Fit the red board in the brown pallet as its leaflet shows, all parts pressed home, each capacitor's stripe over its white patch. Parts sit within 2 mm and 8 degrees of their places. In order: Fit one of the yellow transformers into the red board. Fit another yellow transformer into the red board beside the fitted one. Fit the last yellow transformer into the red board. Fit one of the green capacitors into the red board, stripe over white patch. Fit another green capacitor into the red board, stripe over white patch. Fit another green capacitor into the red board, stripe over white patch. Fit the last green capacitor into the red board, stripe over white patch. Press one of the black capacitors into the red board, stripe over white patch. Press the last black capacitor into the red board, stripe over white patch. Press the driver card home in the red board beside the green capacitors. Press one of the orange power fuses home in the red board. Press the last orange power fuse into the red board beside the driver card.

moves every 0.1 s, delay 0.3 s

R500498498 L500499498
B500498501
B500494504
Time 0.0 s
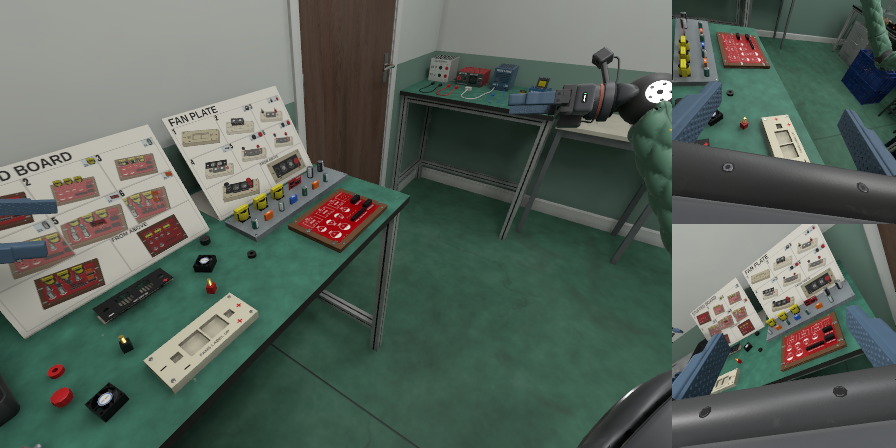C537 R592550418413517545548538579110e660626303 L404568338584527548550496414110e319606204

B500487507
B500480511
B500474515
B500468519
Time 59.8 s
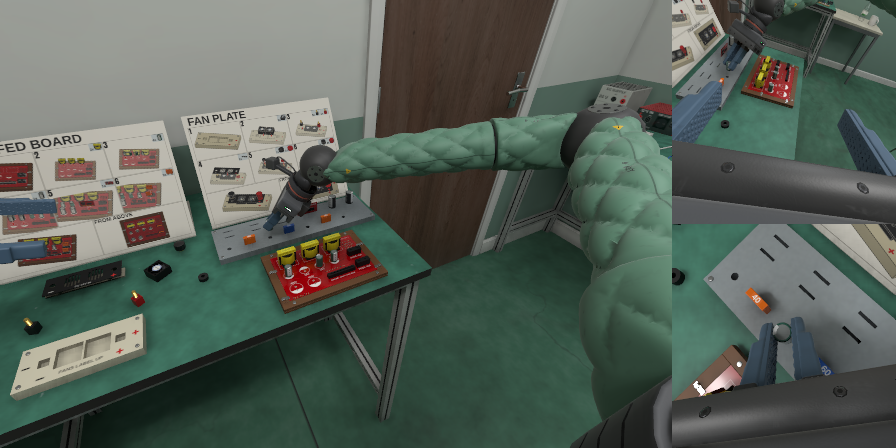C537 R460621410439578512519500598015e615550375 L405567337584527548550496414110e320606203

R510493489500520500500
R511495488499520500500
R511497488499520500500e494503503
R511499488500520500500e493502504
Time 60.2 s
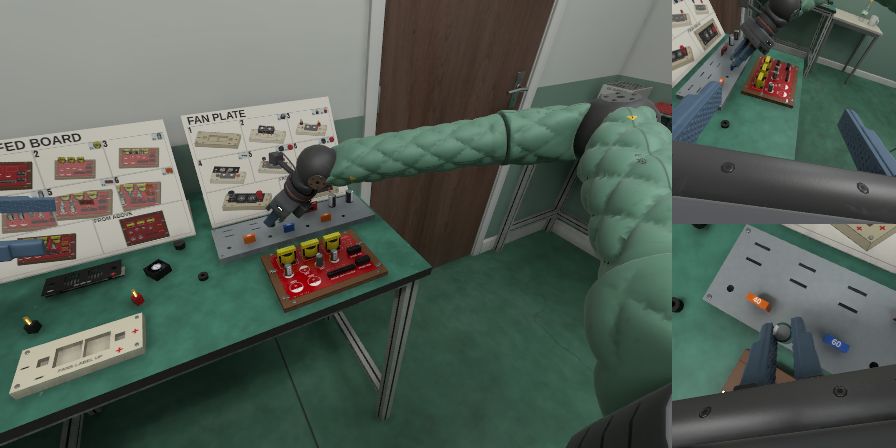C537 R463617407444578527544499590015e617548374 L405567337584527548550496414110e320605203

R511499488500520500500e490502505
R511499488500520500500
R511498488500520500500
R511500488500520500500
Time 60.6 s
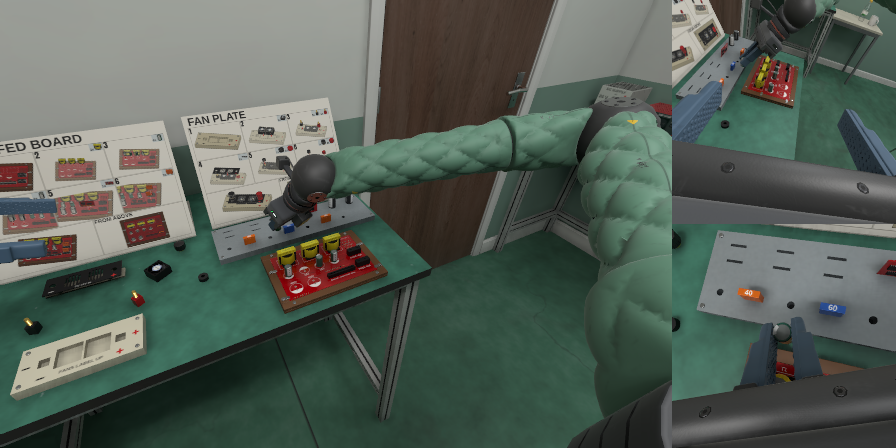C537 R468617403455579542568500573015e617550374 L405568337584527548550496414110e320605203

R511499488500520500500
R511498487500520499500e481500508
R511499487500520499500e481499508 Le501505506
R511499488500520499500e480501509
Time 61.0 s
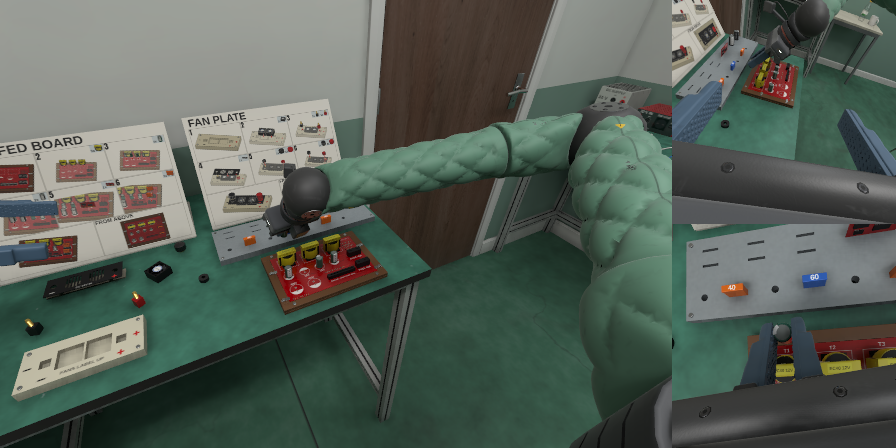C537 R473617397470578554588501547015e612552377 L405568337584527548550496414110e320606203

R511498488500520500500e480502508
R512502487500520500500e481505508
R512503488500520500500e479507507
R511500489500519500500 Le502501505
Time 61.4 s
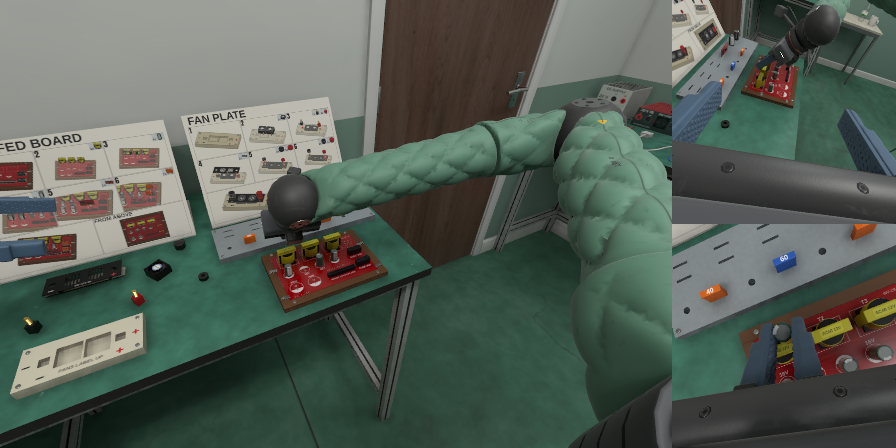C537 R477617392488579561598500520015e606552379 L405568337584527548550496414110e320606203

R511507488500520499500
R509505490500520499500
R509511490500520500500
R508510493500520500500e479506506 Le501502505
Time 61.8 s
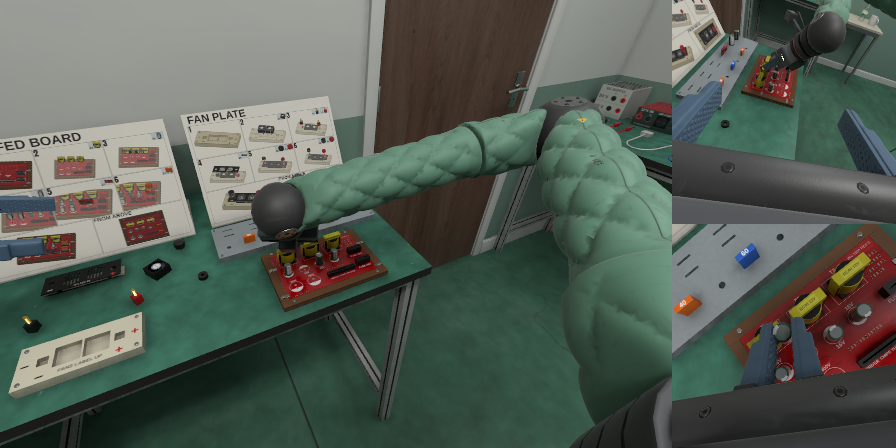C537 R481617388503579562600500494015e600551382 L405567337584527547550495414110e320605204

R506513494500520500500e475491507
R504513495500519500500e473481507
R503512497500515500500e478485505
R503510498500511500500e483496503
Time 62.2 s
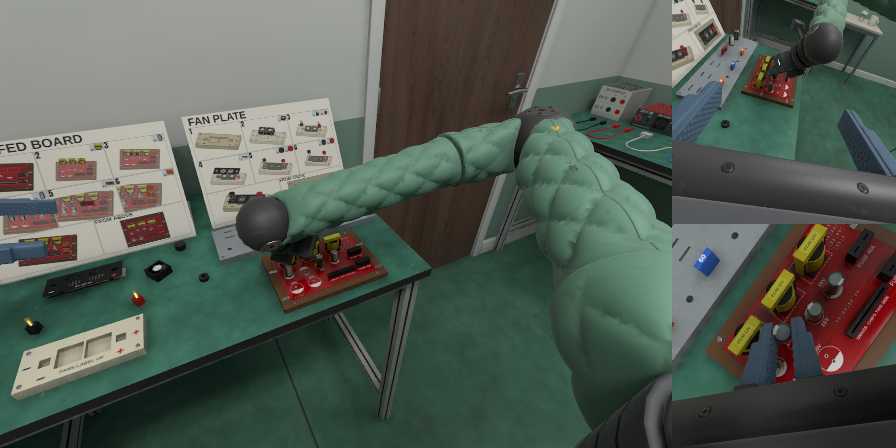C537 R485623384523579557593500462015e590553385 L405568337584527548550496414110e320605203

R502506499500506500500e490501502
hold
hold
hold
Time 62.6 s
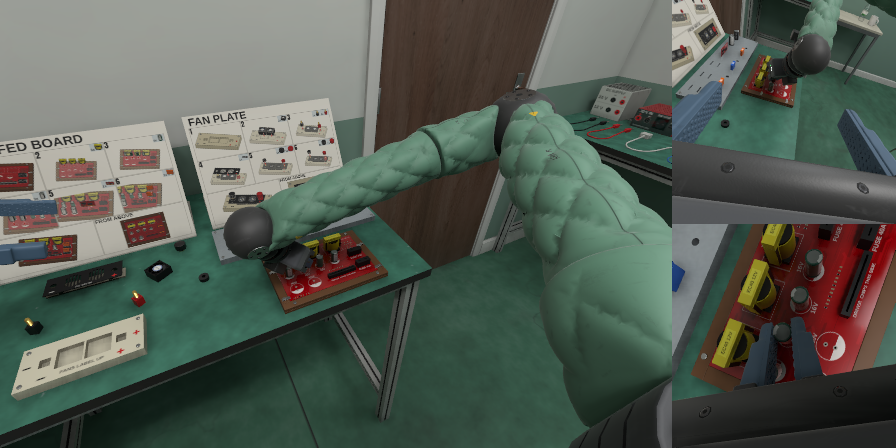C537 R486628383535578552583500444015e584549386 L405568337584527548550496414110e321605203

hold
R501500500
R501501500
R502502500
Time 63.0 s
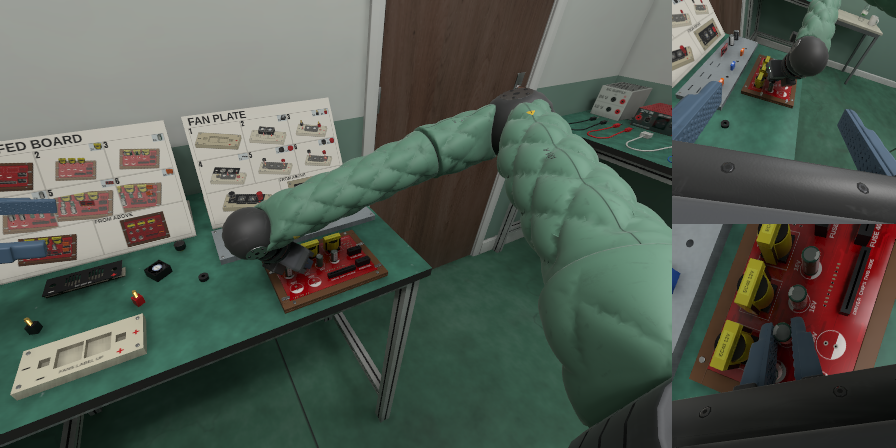C537 R486628383535578551583500444015e583549386 L405567337584527548550496414110e320605203

R502503499
R501504499
R501505499
R501503500
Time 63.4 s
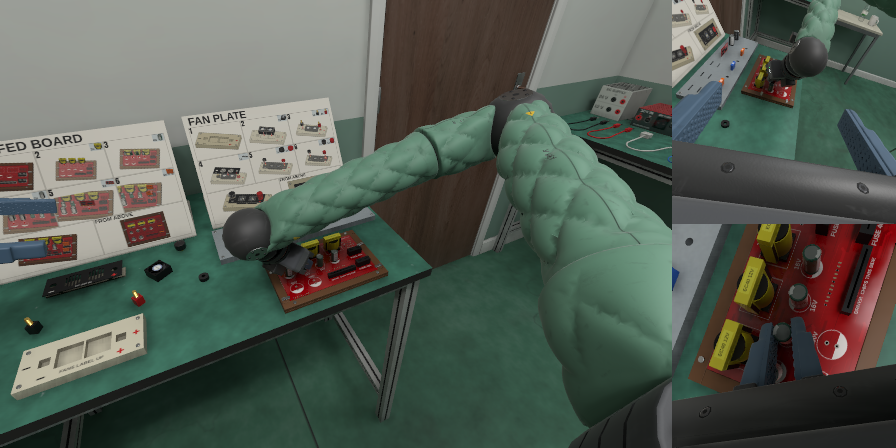C537 R486629383535578551583500444015e583549386 L405567337584527548550496414110e321605203

hold
hold
R501500500
R501499500499500500510
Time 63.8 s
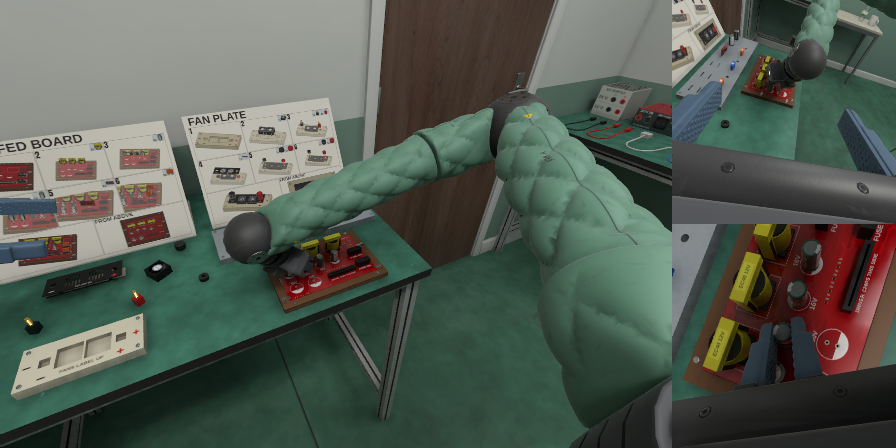C537 R486630383535578552583500444015e583550387 L405567337584527548550496414110e321606203

R501499500499500500506
hold
hold
R502496499
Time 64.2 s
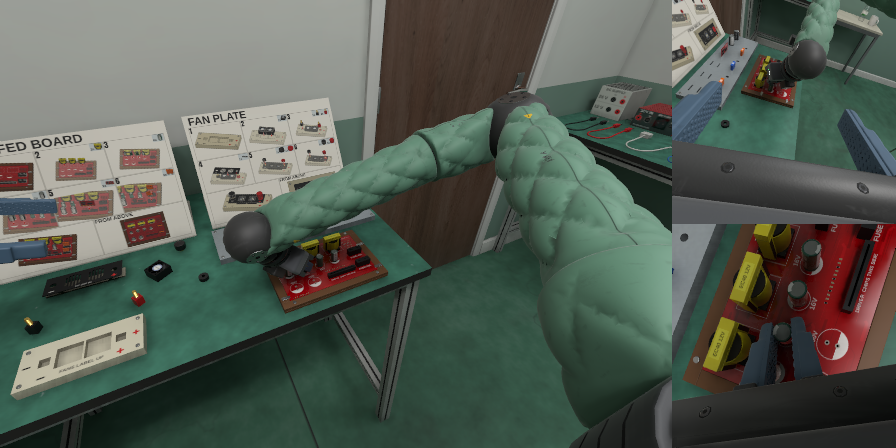C537 R486630383535578551583499444015e583550386 L405568337584527548550496414110e321606204

R501486499
R501475501500499501500e498476498
R504469511500495501500e505462495
R507467523501491500500e518468493
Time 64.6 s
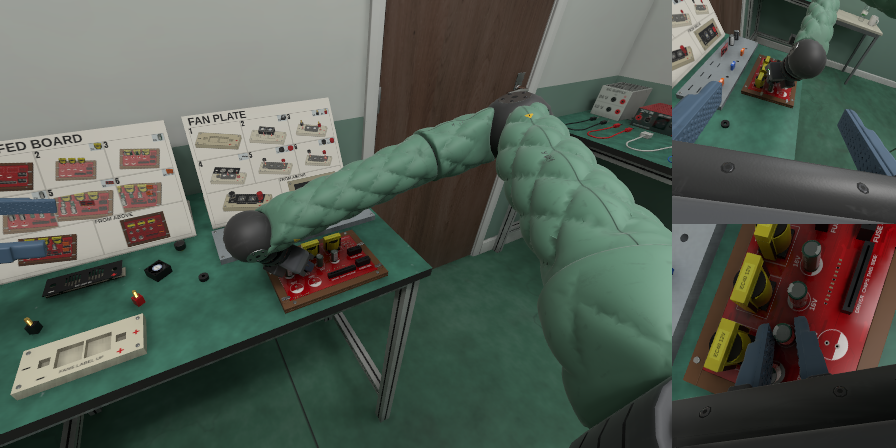C537 R486628383535579551583499444021e583549386 L405567337584527548550496414110e321605203

R510476537501488500500e526482491
R512490546500487500515
R513496554500487500500
R513498554500487500500
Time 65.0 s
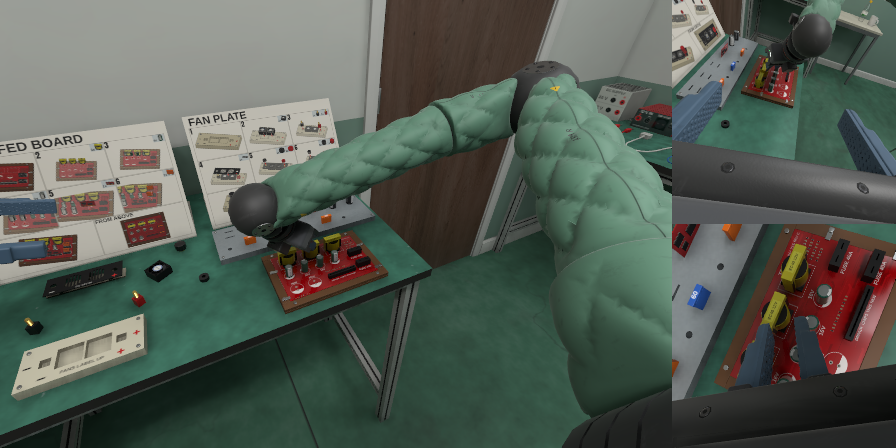C537 R487618390530578554587500451021e588538384 L405568337584527548550496414110e321606203

R513499552501487500500e525501492
R513499551501487500500e520501493
R512498551501487501500e519504493
R513499552501487501500e518505493
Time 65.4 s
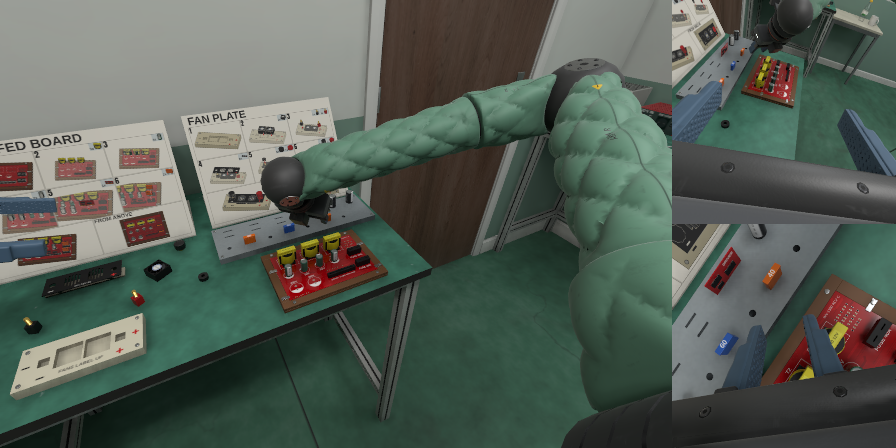C537 R492616412520579559595499469036e601536380 L405567337584527548550496414110e320605203

R512500550501487500500
R512501550501487500500
R509506538500489500500
R506511524500493501500
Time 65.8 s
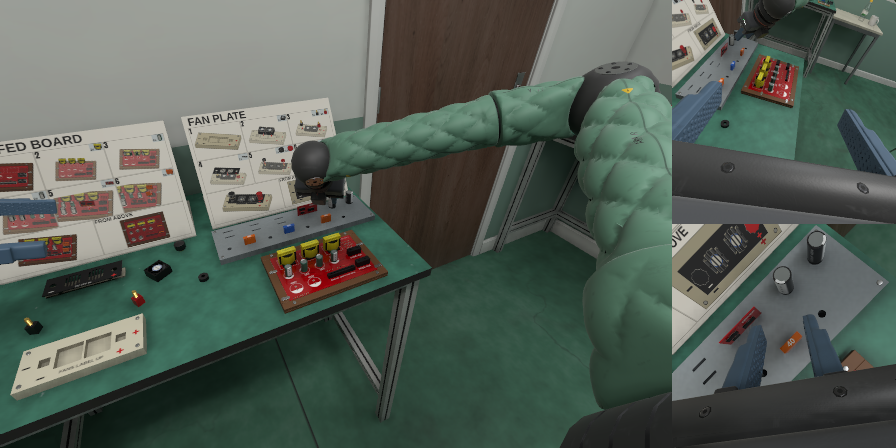C537 R497616434508578562599500487036e611537376 L405567337584527548550496414110e320605203

R502508510501496501500
R501503502
hold
hold
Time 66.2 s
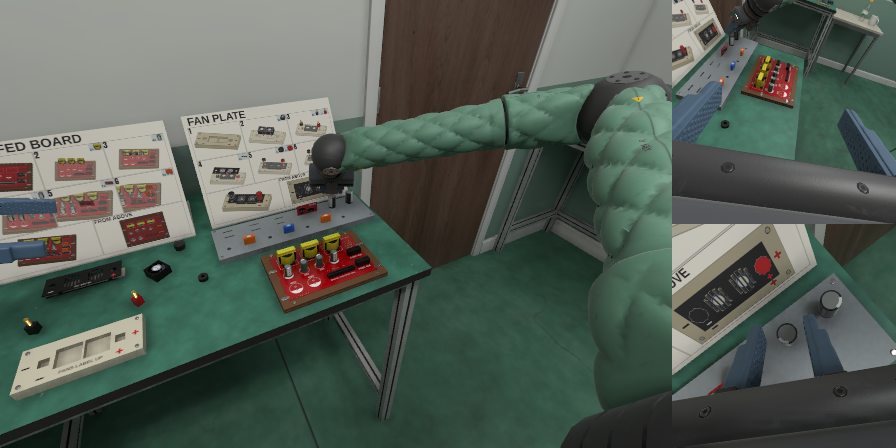C537 R500620448499578563600500501036e616540374 L405567337584527548550496414110e320605203

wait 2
R500498499
R499498499
hold
R500498499
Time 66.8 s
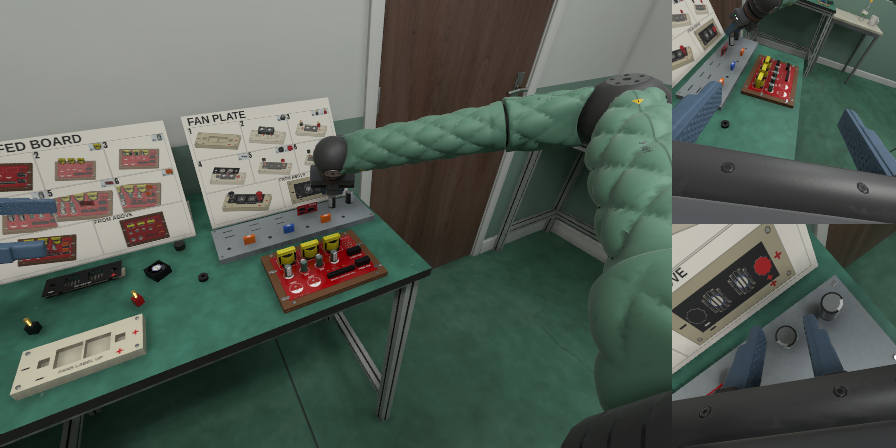C537 R500620449499578563600500501036e616541374 L405567337584527548550496414110e320605203

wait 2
R501507499e490502505
R501514499e491504505
R500517499
R501516499
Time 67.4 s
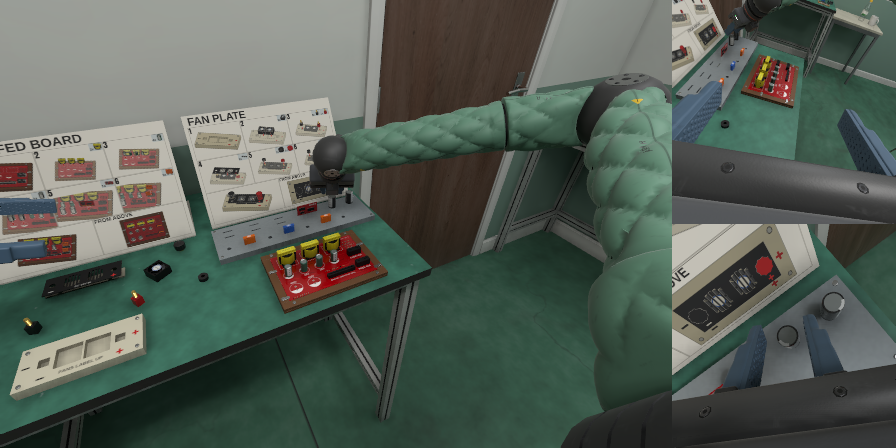C537 R500620449499578563600500501036e616541374 L405567337584527548550496414110e320605203

R501509499
R501502499
hold
R501498499500500500464
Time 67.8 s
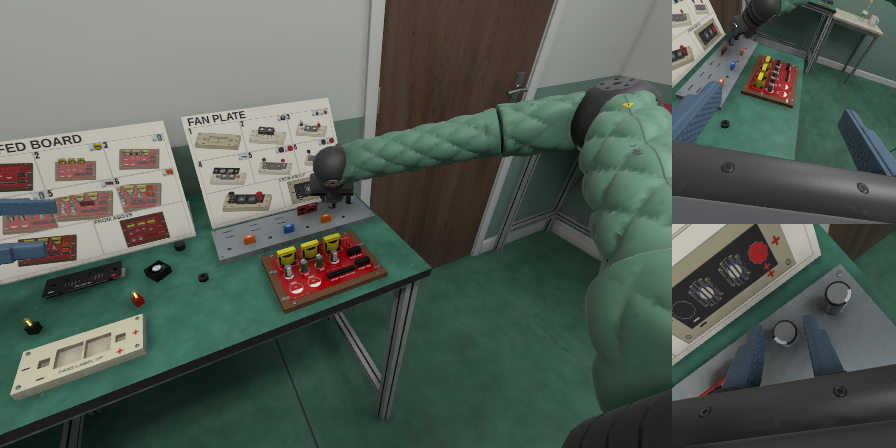C537 R500627448499578563600500502036e614543375 L405568337584527548550496414110e320606203

hold
hold
hold
hold
hold
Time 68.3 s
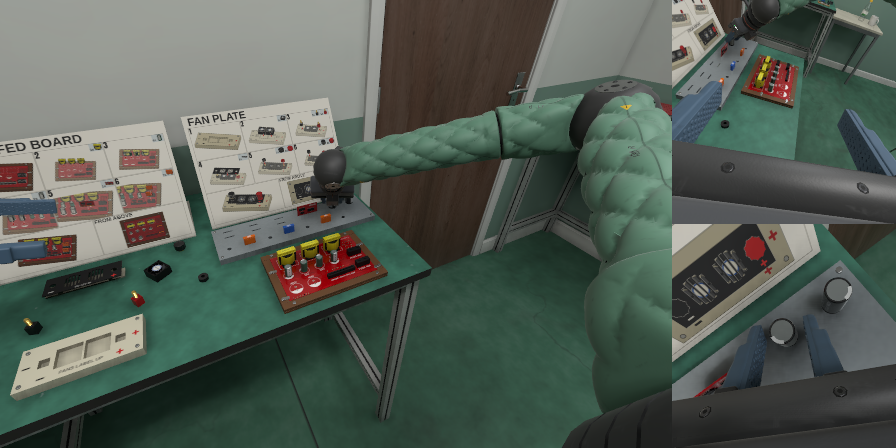C537 R500628449499578563600500501026e614543375 L405568337584527548550496414110e320606203

R500498499
R500492499500499500500
R500484498500498500500
R499474492500494500500e504491497
R496468483500489500500e509489494
R493474469500486500500e514493492
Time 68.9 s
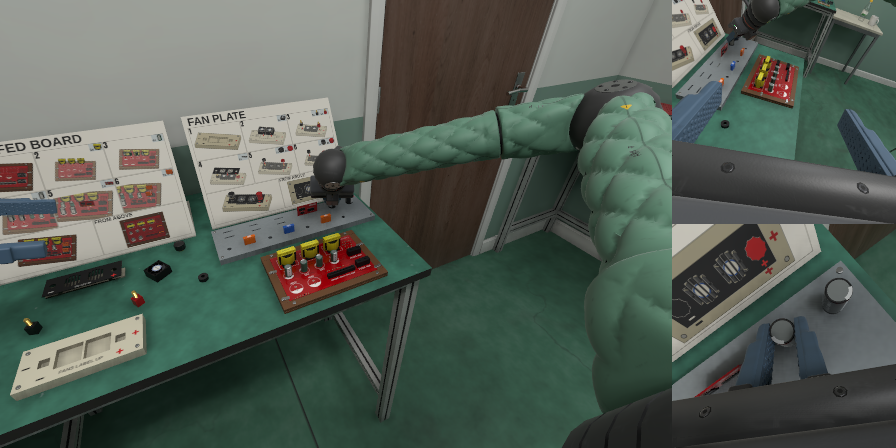C537 R500626448498578563600500502020e615542374 L405568337584527548550496414110e320606203

R490484457500484500500e514496492
R488492449500483500500e512499493
R487497447499482500500e510501494
R487499446499482500500e508501495
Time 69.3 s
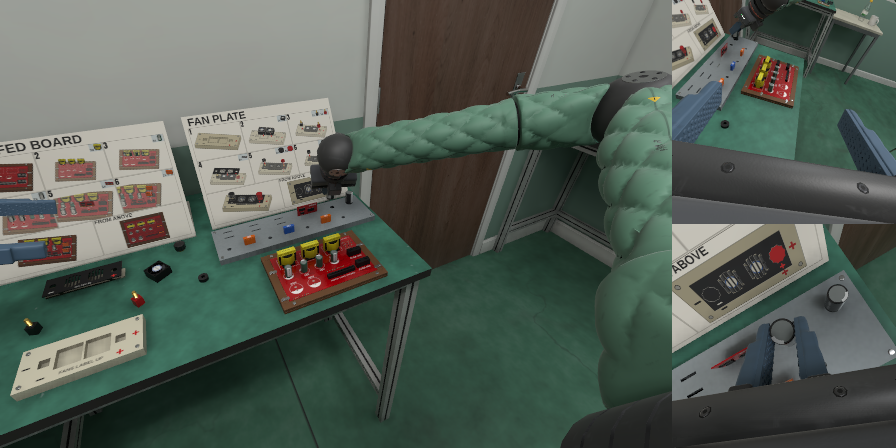C537 R498616442490578562599500516020e621539371 L405568337584527548550496414110e320606203

R487499446500482500500
R487499447500483500500
R488499446499483500500e503502498
R488499446499482500500e503500498
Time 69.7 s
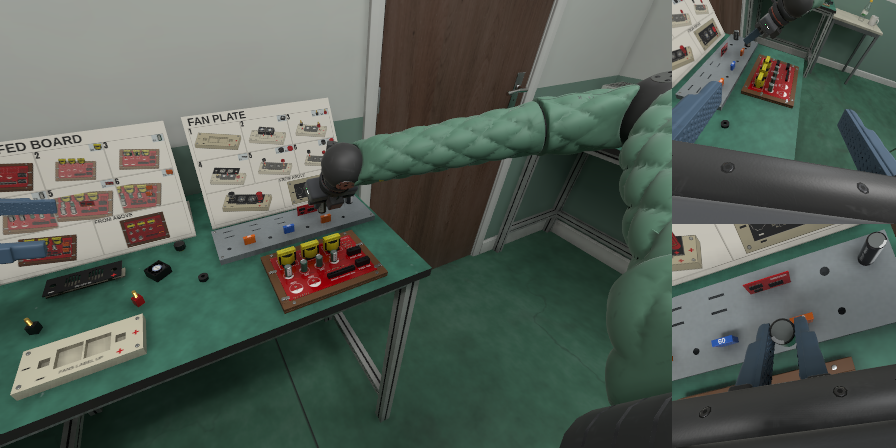C537 R493614420475578558592500540020e627538367 L405568337584527548550496414110e320606203

R487499445500482500500
R487500445500482500500e497500502
R487501446500482500500e496499503
R489510452499483500500e492502505
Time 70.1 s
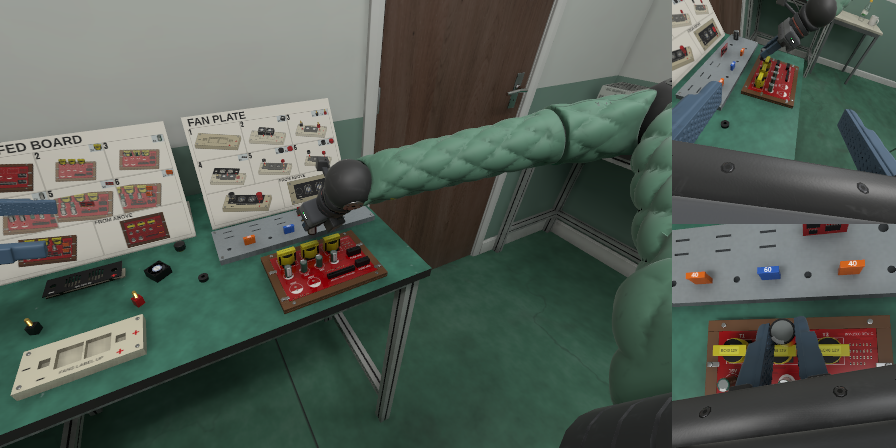C537 R487614398461578549579500562020e631539365 L405568337584527548550496414110e320606203

R490521459499484500500e492509507
R494526473500487501500e493512506
R498525488500491501500e496513504
R500514496e497507503
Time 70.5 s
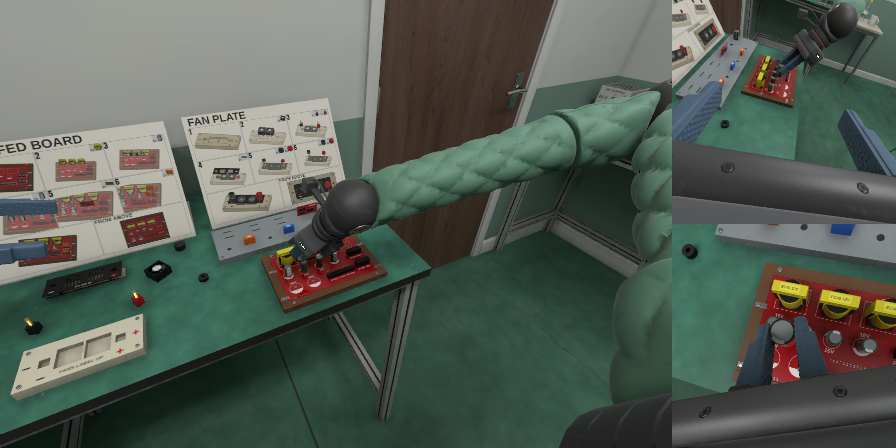C537 R482616376451578538561499580020e630540366 L405568337584527548550496414110e320606204

R501504498
hold
hold
R501500500500499500500
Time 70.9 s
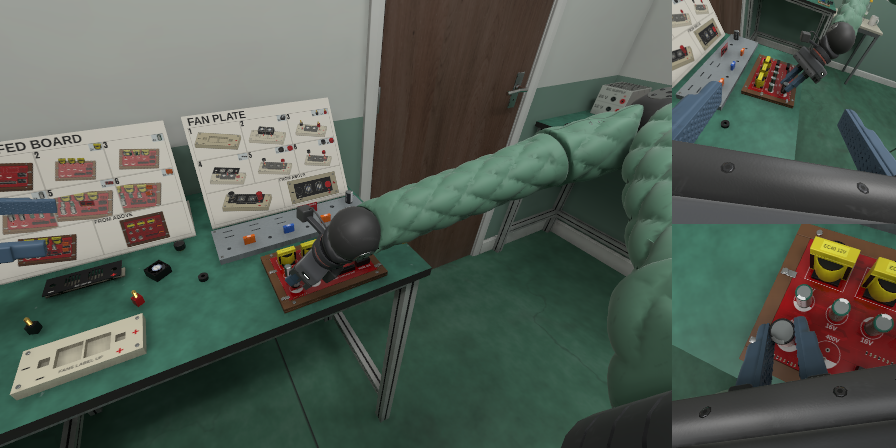C537 R480626369445578531549500587020e629544367 L405567337584527548550496414110e320606204

R501501500
R501502500
R501503500
R500503499
